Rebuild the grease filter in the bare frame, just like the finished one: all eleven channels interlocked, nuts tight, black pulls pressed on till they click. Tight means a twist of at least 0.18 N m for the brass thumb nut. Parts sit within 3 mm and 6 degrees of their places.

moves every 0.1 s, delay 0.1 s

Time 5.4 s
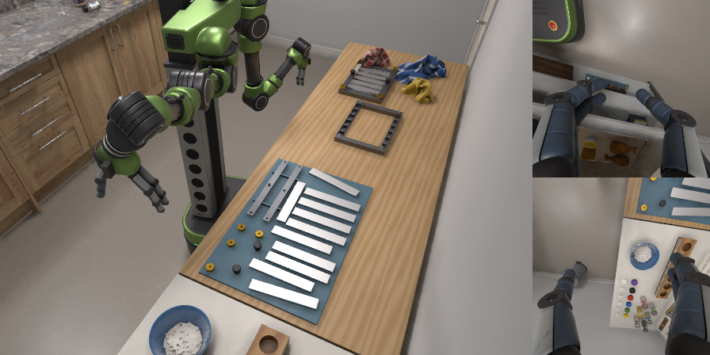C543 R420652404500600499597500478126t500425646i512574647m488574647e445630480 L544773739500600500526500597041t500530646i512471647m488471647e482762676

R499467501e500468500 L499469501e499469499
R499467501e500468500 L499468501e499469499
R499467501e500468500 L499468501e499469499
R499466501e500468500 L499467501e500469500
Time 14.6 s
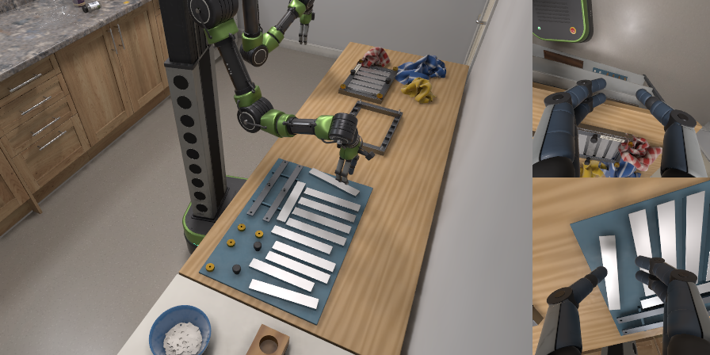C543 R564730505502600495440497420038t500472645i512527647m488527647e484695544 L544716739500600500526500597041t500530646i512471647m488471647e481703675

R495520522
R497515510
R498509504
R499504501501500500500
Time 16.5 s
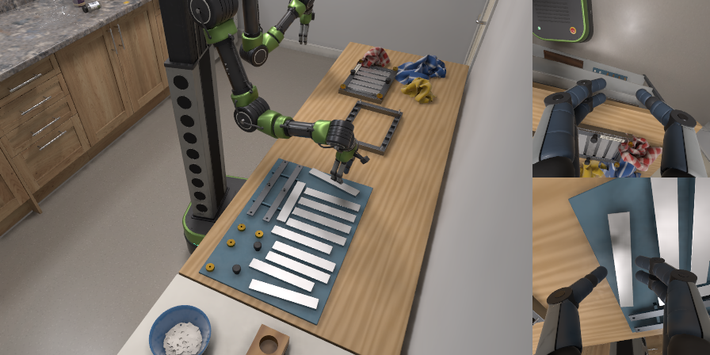C543 R563737510500600500438500422038t500472645i512527647m488527647e482696546 L544716739500600500526500597041t500530646i512471647m488471647e481703675

R496518501
R496521501
R496522501
R496519501
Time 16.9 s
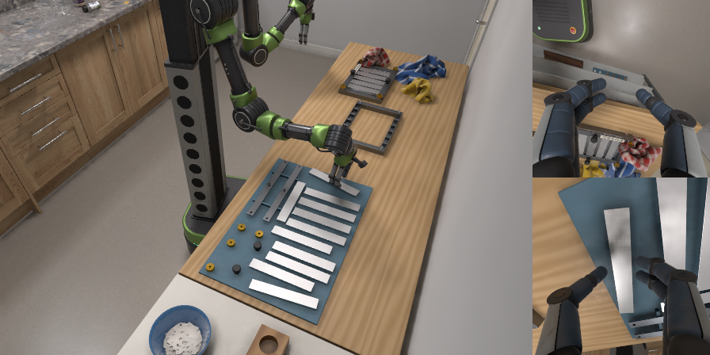C543 R562742511500600500438500422038t500472645i512527647m488527647e481697546 L544716739500600500526500597041t500530646i512471647m488471647e481703675

R497515501
R498510500
R499506500
R499503500
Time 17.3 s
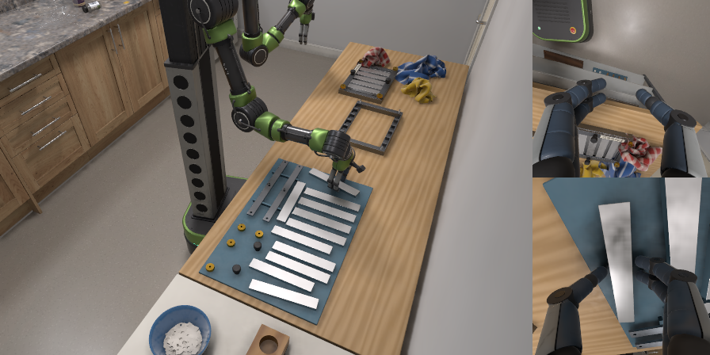C543 R561747511500600500438500422038t500472645i512527647m488527647e480697547 L544716739500600500526500597041t500530646i512471647m488471647e481703675

hold
hold
Rt500505500i500495500m500495500
R499500500
hold
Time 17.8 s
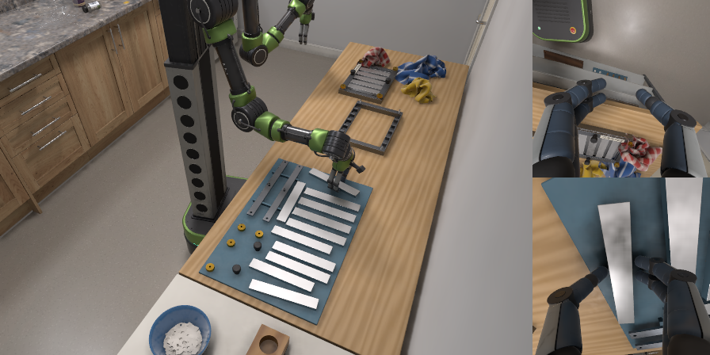C543 R561747511500600500438500422035t500473645i512526647m488526647e480697547 L544716739500600500526500597041t500530646i512471647m488471647e481703675

Rt500505500i500495500m500495500
Rt500502500i500495500m500495500
Rt500501500i500499500m500499500
Rt500507497i500495498m500496498
Rt500513495i500491497m500491497
Rt500517494i500488496m500488496
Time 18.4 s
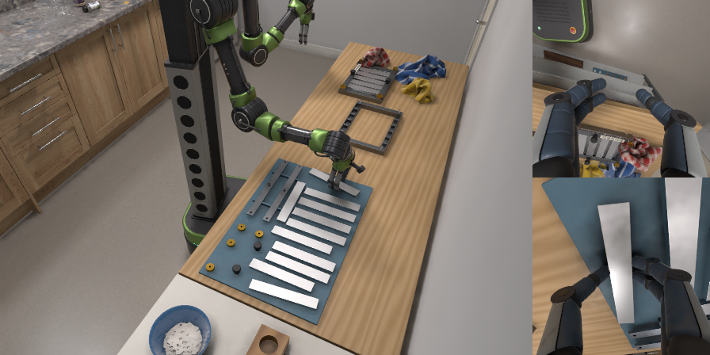C543 R561747511500600500438500422029t500476646i512522647m488522647e480697547 L544716739500600500526500597041t500530646i512471647m488471647e481703675

Rt500515495
L499499499
R499498501i500487496m500487496 L500499494498502499500
R499495501 L501498487495504499500
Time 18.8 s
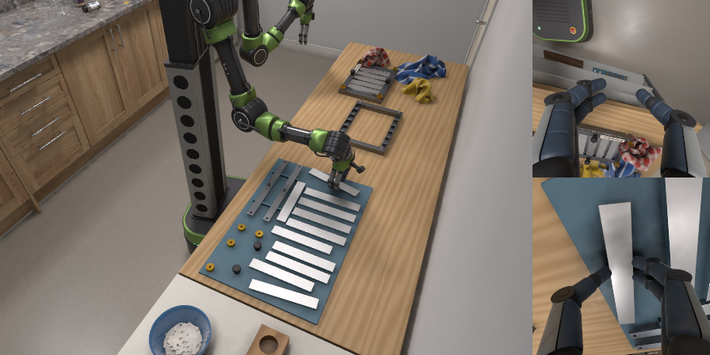C543 R561747511500600500438500422027t500478644i512522646m488522646e480697547 L544716739500600500526500597041t500530646i512471647m488471647e481703675

R499488501 L503496473489508497500
R499481502500500499500 L505495459483513496500
R499472508501498496500 L507493444477517494500
R498465517503495492500 L509491433473520494500
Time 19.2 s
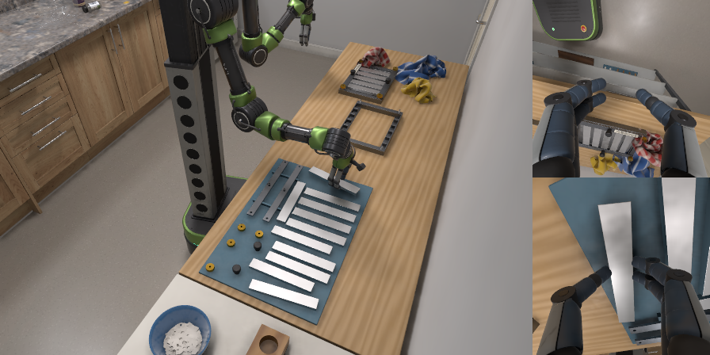C543 R561744511500600500438500422027t500478644i512522646m488522646e480697547 L545715730503599488534510593041t500530646i512471647m488471647e480703675

R497462531507491485500 L510490426470522493500
R496462544510487479500 L510490423469523493500
R495466556512484474500 L510491422468523493500
R495468563513481470500 L510491422468523492500
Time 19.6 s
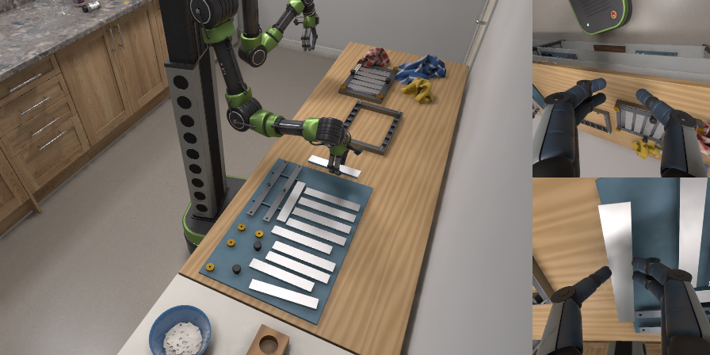C543 R561733521516598507447515417027t500478644i512522646m488522646e476699550 L549712707503591458556533576041t500530646i512471647m488471647e479703674

R495470568514480468500 L511491421467523492500
R495471570515479467500 L511491421467524492500
R496471571516479466500 L512491420467524493500
R496470571516478466500 L512491421467523493500
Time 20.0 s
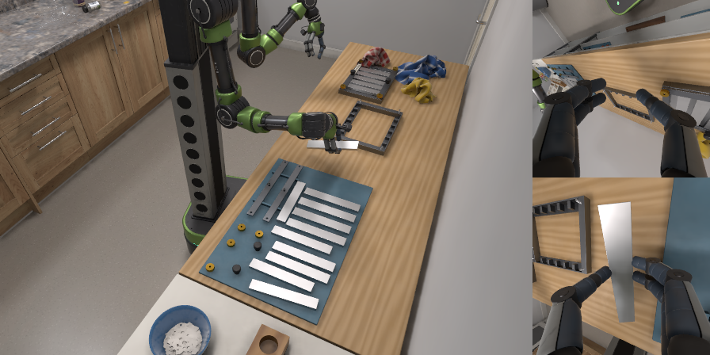C543 R560723542543586527475540412027t500478644i512522646m488522646e464702559 L553709682495572431575548546041t500530646i512471647m488471647e478703673

R497470571516478466500 L512491420467523493500
R497470570516478466500 L512491420467522492500
R497470570516479466500 L512491419468523492500
R497470571516479466500 L513491420468522492500
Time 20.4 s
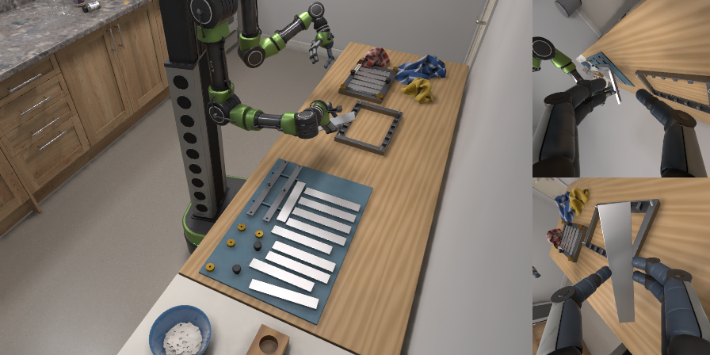C543 R560714564561561551513556418027t500478644i512522646m488522646e456703565 L556706657480547414585552508041t500530646i512471647m488471647e478703673

R498470571516479466500 L512492425470520493500
R498470571516478466500 L511493433473518494500
R499470571516478466500 L508495448479514496500
R499471570516479466500 L505496464485509497500
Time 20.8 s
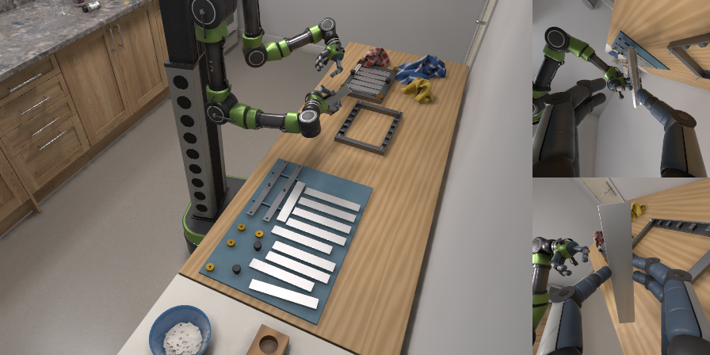C543 R560704587563528573550557435027t500478644i512522646m488522646e453703566 L560703634462522410587543474041t500530646i512471647m488471647e482703674

R499473565515480469500 L503498479491505498500
R499476558513483472500
R499481545510486478500 L500499496
R499487532507490485500
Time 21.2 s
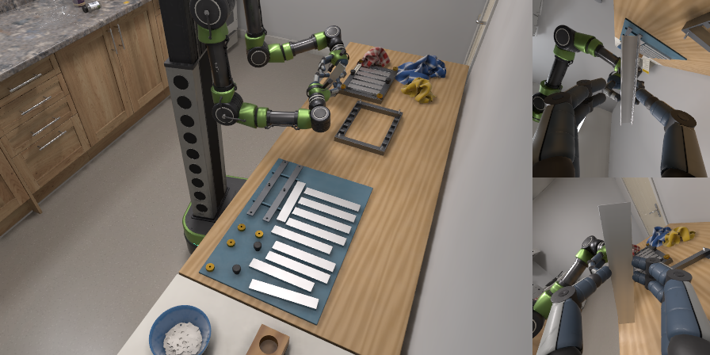C543 R560695607550497586578544456027t500478644i512522646m488522646e459703565 L561702627456513411585538464041t500530646i512471647m488471647e485702674

R499492518
R499496509502497496500
hold
hold
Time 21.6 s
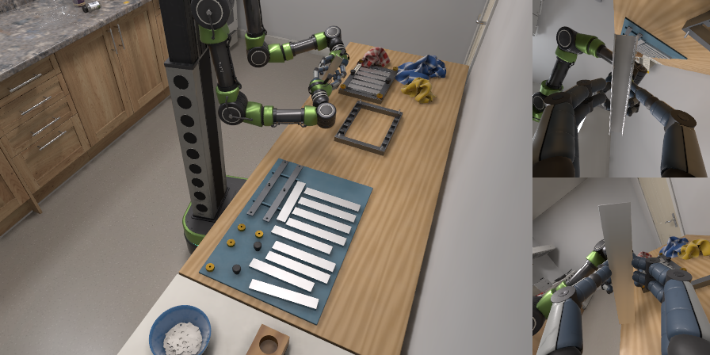C543 R560692613543488589585538464027t500478644i512522646m488522646e464702565 L561702627457513411585537464041t500530646i512471647m488471647e485702674

R499499500
hold
hold
hold
L498499499
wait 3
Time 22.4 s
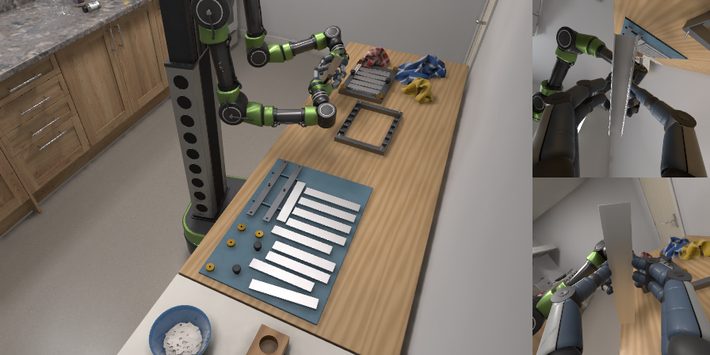C543 R560692613543488589585537464027t500478644i512522646m488522646e464702565 L561702627457513411585537464041t500530646i512471647m488471647e485703674

L498499500
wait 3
L498500496499501500500
L497500493499502501500
L495501488498504501500
L493501485498504501500
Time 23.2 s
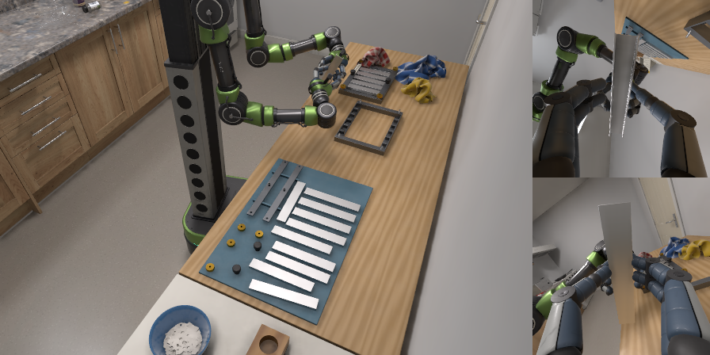C543 R560692613543488589585537464027t500478644i512522646m488522646e464702565 L560702626456512411585537463041t500530646i512471647m488471647e485703674

L493501487
Rt500513496 L494501490
hold
hold
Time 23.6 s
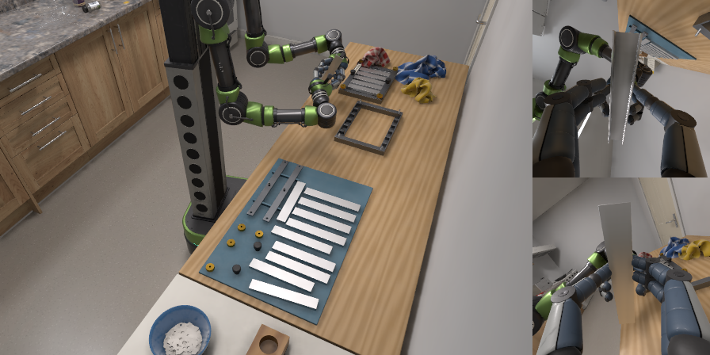C543 R560692613543488589585538464027t500478644i512522646m488522646e464702565 L559703622453510412583538460041t500530646i512471647m488471647e485703674

hold
Lt500495500i500504500m500504500
Li500505500m500505500
Lt500495500i500505500m500505500
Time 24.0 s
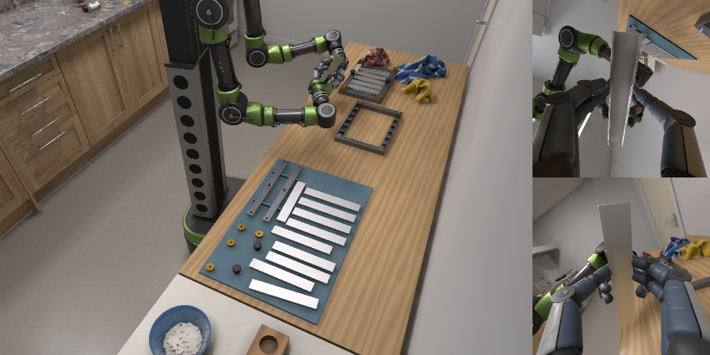C543 R560692613543488589585538464027t500478645i512522646m488522646e464702565 L558703621453510412583538459038t500528646i512473647m488473647e484703674

Lt500495500i500505500m500505500
Lt500495500i500505500m500505500
Lt500499500i500505500m500505500
Lt500496498i500503499m500503499
Lt500489496i500507497m500507497
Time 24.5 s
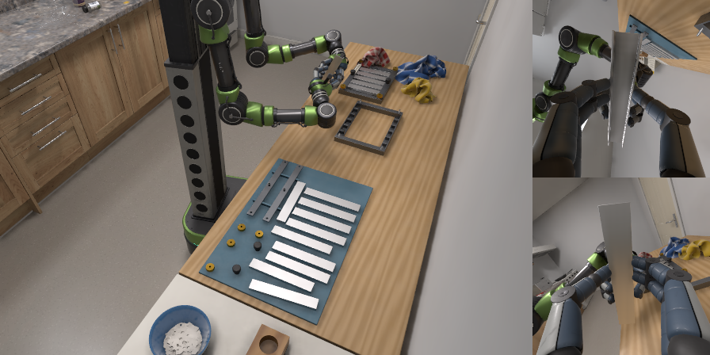C543 R560692613543488589585538464027t500478645i512522646m488522646e464702565 L558703621453510412583538459029t500524646i512477647m488477647e484703674

Lt500483494i500511496m500511496
Lt500483494i500512496m500512496
hold
Lm500512496
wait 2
Rt500507498i500493498m500493498
Rt500501500i500499500m500499500
Rt500499500i500502500m500502500
Rt500498500i500503500m500503500
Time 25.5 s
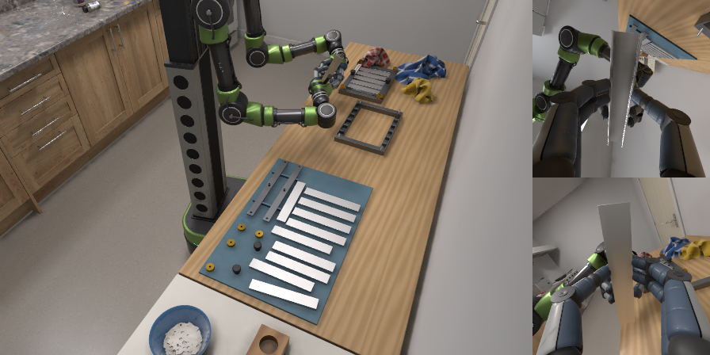C543 R560692613543488589585538464029t500477645i512522647m488522647e464702565 L558703621453510412583538459027t500522645i512478646m488478646e484703674

Rt500497500i500504500m500504500
Rt500497500
hold
Rt500498500
Ri500501500m500501500
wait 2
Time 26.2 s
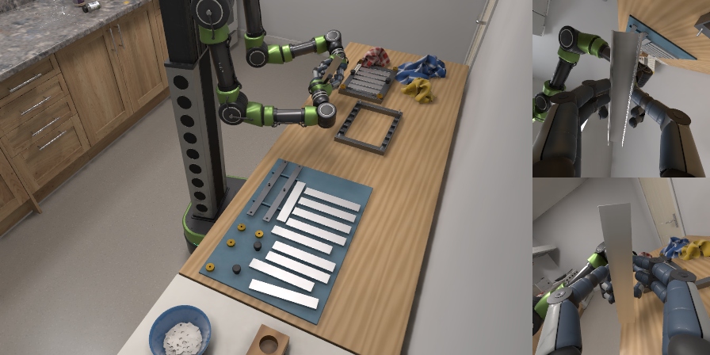C543 R560692613543488589585538464038t500472645i512527647m488527647e464702565 L558703621453510412583538459027t500522645i512478646m488478646e484703674

R498500498t500499500 L500499501
R497500496499501499500 L502499502501500500500
R497502492497502496500 L505502501505498501500
R498505489494505492500 L509505498509495502500
R500508487489508485500 L513510490516490503500
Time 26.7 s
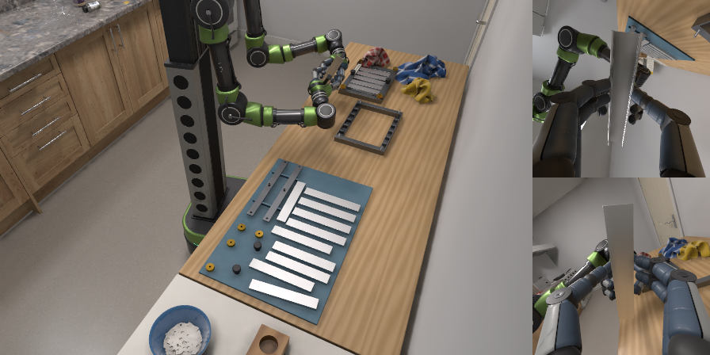C543 R559693612544488589586535462039t500471645i512527647m488527647e464702565 L559703622453512412583539461027t500522645i512478646m488478646e485703674

R502511486484510479500 L517515481523486505500
R503513485480511474500 L519520471529482506500
R504514485477512471500 L521523465533480507500
R504515484475511469500 L522524462535478506500
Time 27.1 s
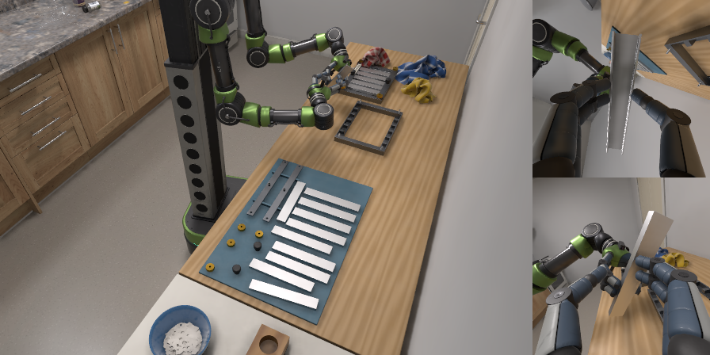C543 R560696607551492586586509450039t500471645i512528647m488527647e462702565 L565709616465531412585551484026t500522645i512478646m488478646e486702673

R503515483473509468500 L522524460536478506500
R501516482472506468500 L523524459537477506500
R499516480471504469500 L523524459537477506500
R496516479470502470500 L524525459537477507500
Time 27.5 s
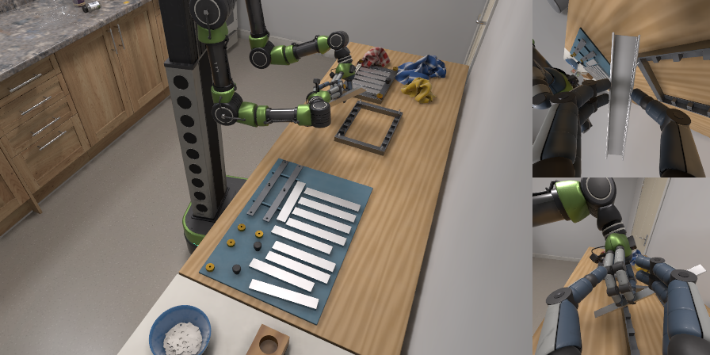C543 R562701602557497582576466445039t500471645i512528647m488528647e459703565 L573718604480561423579556524026t500522645i512478646m488478646e491702670

R495517477469500471500 L524525459536477507500
R492518476468498472500 L524524458536478507500
R491519474467496473500 L523524458536478506500
R488519471465494475500 L521525461534480506500
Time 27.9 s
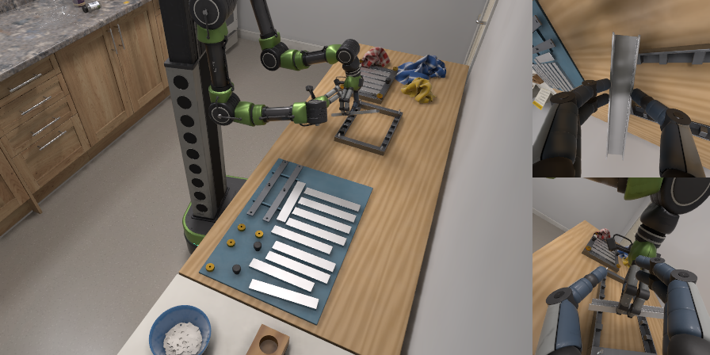C543 R560707595558505582559429463039t500471645i512528647m488528647e456703565 L581727591489585448564546561026t500522645i512478646m488478646e504698657

R487519469464492477500 L518526465531482505500
R484520466463491480500 L514525474524486504500
R482520464463489482500 L509523482517490502500
R480520460462488484500 L505519491510494501500
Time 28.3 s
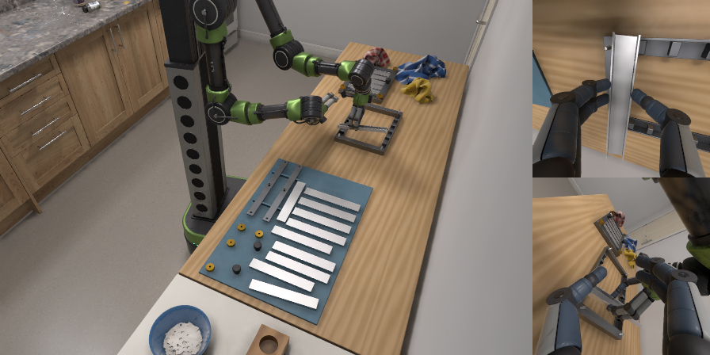C543 R556714585554522581540408498039t500471645i512528647m488528647e453703566 L587736581491597476549526584026t500522645i512478646m488478646e518687639

R477519458462486487500 L502514496
R474519453461485490500
R472517450460485494500
R469514445460485497500 L499501501
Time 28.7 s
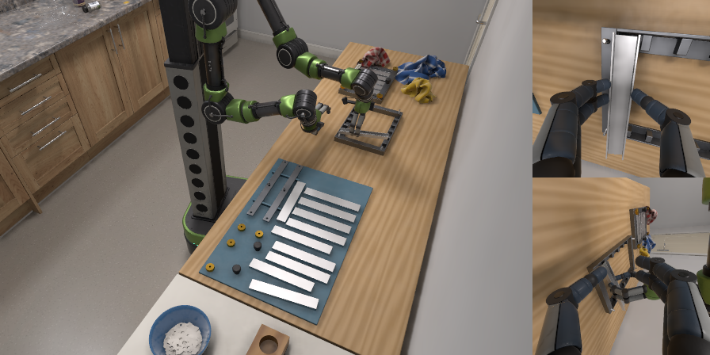C543 R549721571547547575523412540039t500471645i512528647m488528647e450703568 L588740579491598481545521587026t500522645i512478646m488478646e521682634

R465511443460484500500
R461508440461484503500
R458505439462485506500
R456500439463486509500
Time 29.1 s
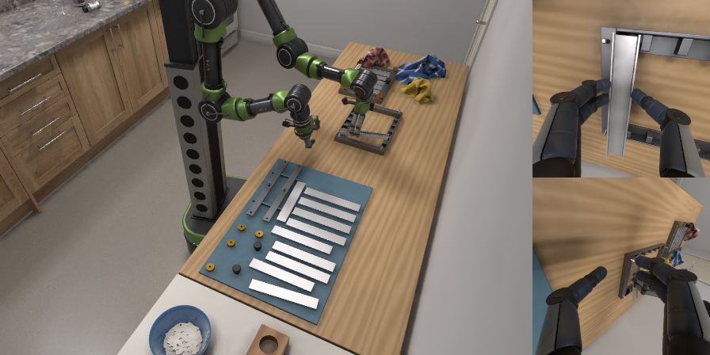C543 R539725552537574556512436576039t500471645i512528647m488528647e447702569 L588740579491598481545521587026t500522645i512478646m488478646e521682634

R454497440464487512500
R452492442466488515500 Lt500485495i500513496
R451488444468489516500
R453485450472491517500
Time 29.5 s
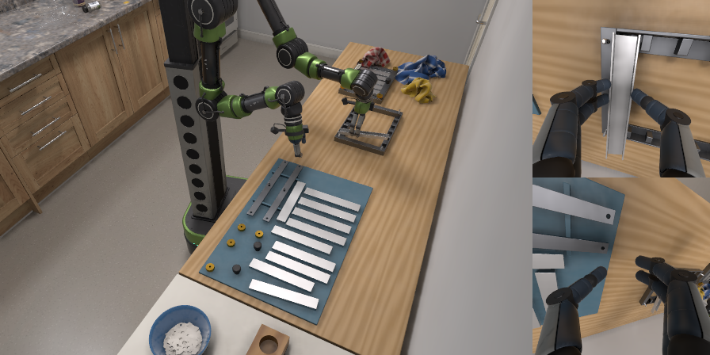C543 R524725533520594528506470595039t500471645i512528647m488528647e445702571 L588740579491598481545521587026t500522645i512478646m488478646e521682634

R457484457476493516500
R466486468481495513500
R476489479487497509500
R486494488
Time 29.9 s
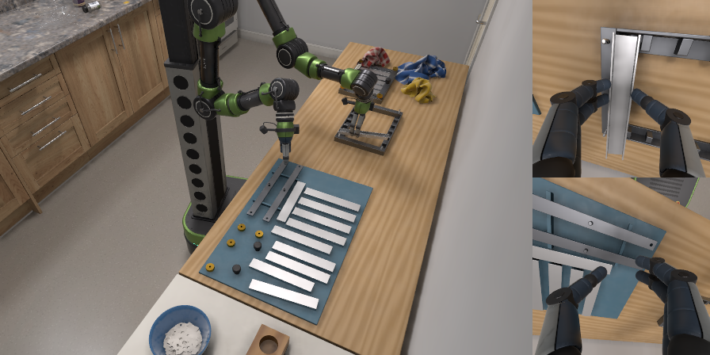C543 R511721519504600505501495600039t500471645i512528647m488528647e443702573 L588740579491598481545521587026t500522645i512478646m488478646e521682634

R492497495496499503500
hold
hold
hold
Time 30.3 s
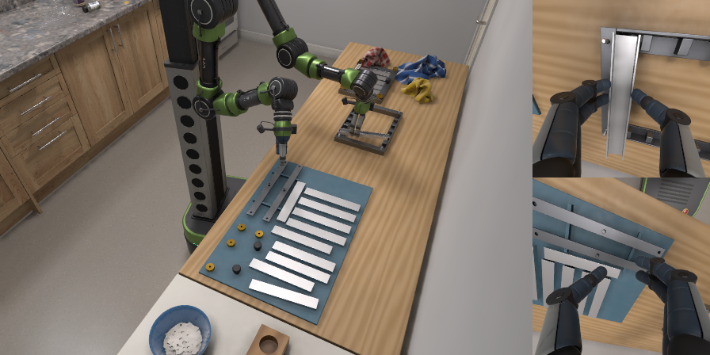C543 R509720516500600500500500600039t500471645i512528647m488528647e442702573 L588740579491598481545521587026t500522645i512478646m488478646e521682634

hold
hold
hold
R500499502 L499499502
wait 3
L500501501499501499500
L501503501499502498500
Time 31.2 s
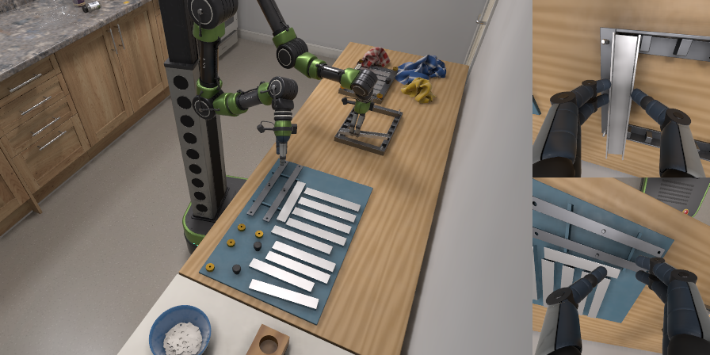C543 R509720517500600500500500600039t500471645i512528647m488528647e442702573 L588740580491598481545521587026t500522645i512478646m488478646e521683634

L501505500499503497500
L500506501
L498505501
hold
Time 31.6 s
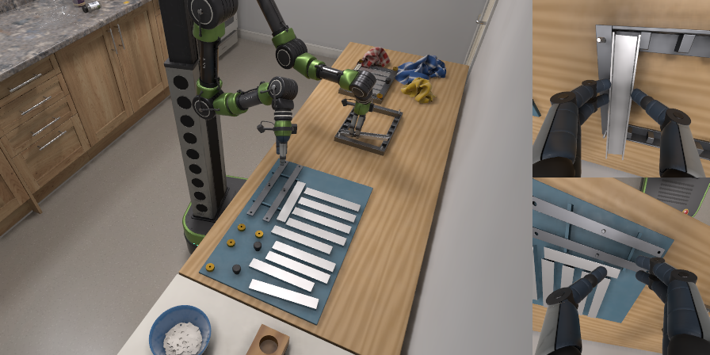C543 R509720517500600500500500600039t500471645i512528647m488528647e442702573 L588742579493598481548520585026t500522645i512478646m488478646e521683634

L497502502
L498501502500500501500
L498502502501500502500
L499502502502500503500
